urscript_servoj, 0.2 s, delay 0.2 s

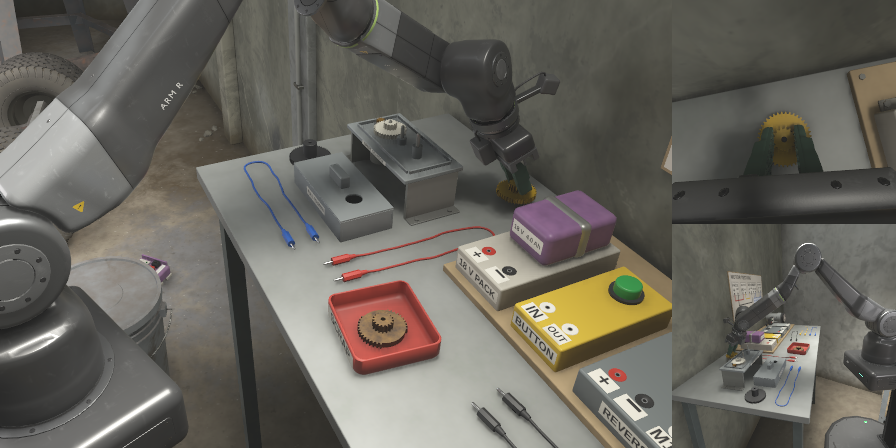R joints 5 60 64 -18 32 -145, 776 -160 41, 41 -20 -89, -44 -90 0, 22. Torso joints 464. Base. Camera -48 -582 593, 57 57 -59, 71 -70 1
servoj([0.0847, 1.0421, 1.1097, -0.3168, 0.5666, -2.5350])
rq_move(205)
set_torso([0.464])
set_base([0.000, 0.000, 0.0000])

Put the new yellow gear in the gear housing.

servoj([0.0843, 1.0222, 1.1052, -0.3049, 0.5913, -2.5487])
rq_move(255)
set_base([0.000, 0.000, 0.0001])
